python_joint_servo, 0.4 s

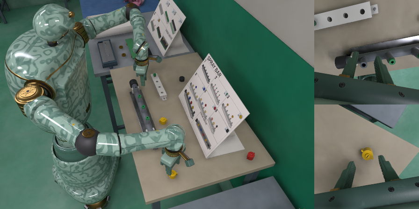R joints 99 35 -99 58 -116 97 -159, 630 -308 75, 0 0 -100, -46 -89 0, 52. L joints 110 41 -102 118 124 -98 106, 430 155 126, 0 0 -100, -1 -100 0, 36. Torso joints 276. Base. Camera 668 -858 1023, -12 68 -72, 99 14 -3
right.servo_j([1.725, 0.603, -1.725, 1.016, -2.019, 1.701, -2.777])
right.gripper.move(0.052)
left.servo_j([1.920, 0.717, -1.777, 2.066, 2.167, -1.714, 1.849])
left.gripper.move(0.036)
torso.move(0.276)
base.move(0.000, 0.000, 0.000)

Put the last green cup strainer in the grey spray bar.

left.servo_j([1.899, 0.969, -1.775, 2.035, 2.161, -1.768, 1.597])
